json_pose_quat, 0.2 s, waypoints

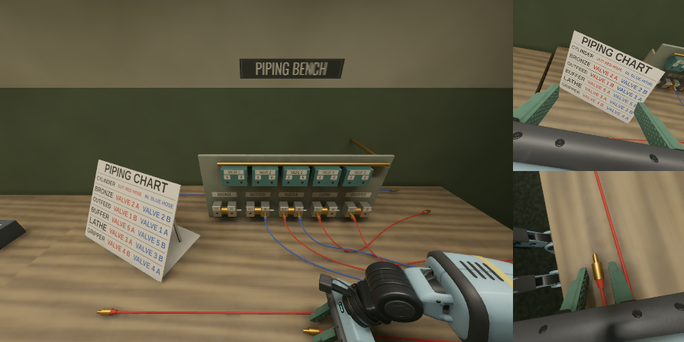R 341 -145 874, 2 50 -87, 100 -6 -1, 30. L 360 515 1251, 83 -9 -55, -11 -99 0, 110. Base. Camera 171 0 1402, 87 0 -49, 0 -100 0
{"right": {"position": [0.341, -0.145, 0.874], "rotation": [0.182, -0.704, -0.662, -0.183], "gripper": 0.030}, "left": {"position": [0.360, 0.515, 1.251], "rotation": [0.023, 0.878, -0.048, 0.475], "gripper": 0.110}, "base": [0.000, 0.000, 0.000]}

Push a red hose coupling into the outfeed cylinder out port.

{"right": {"position": [0.341, -0.145, 0.867], "rotation": [0.182, -0.704, -0.662, -0.182]}, "left": {"position": [0.360, 0.516, 1.251]}}
